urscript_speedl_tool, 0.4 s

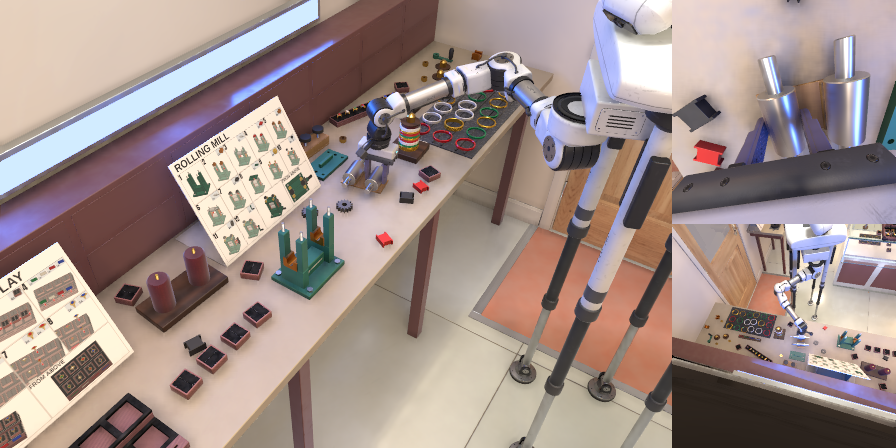R 122 1079 1441, -1 100 0, -91 -1 41, 42. Base. Camera 1110, 0 66 75, 100 0 0

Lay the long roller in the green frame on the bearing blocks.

speedl(in_tool([0.006, 0.002, -0.087, 0.00, 0.00, 0.00]), a=5)
rq_move(179)
set_base([0.000, 0.000, 0.000])
